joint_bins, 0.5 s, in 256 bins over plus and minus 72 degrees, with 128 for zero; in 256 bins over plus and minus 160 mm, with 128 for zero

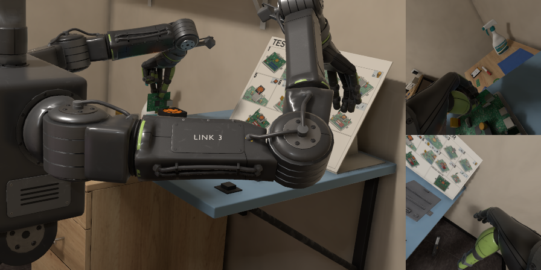R joints 91 43 -50 94 -115 104 -141, 539 -242 993, 0 0 -100, 100 0 0, 96, tips 15 -12 123, 21 106 124, 4 106 125, -13 107 122, -28 104 102. L joints 94 33 -80 59 44 -115 101, 600 390 873, -1 9 -100, -2 -100 -9, 0, tips 16 -42 124, 24 -54 125, 8 -52 125, -10 -43 56, -22 -42 51. Torso joints 224. Base. Camera -340 -974 1253, 61 74 -28, 79 -61 7

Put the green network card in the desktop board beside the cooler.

128 128 128 128 128 128 128 255 128 128 128 128 128 128 128 128 128 128 128 128 128 128 128 126 134 130 137 129 132 126 0 128 128 128 128 128 128 128 128 128 128 128 128 128 128 128 128 128 128 128
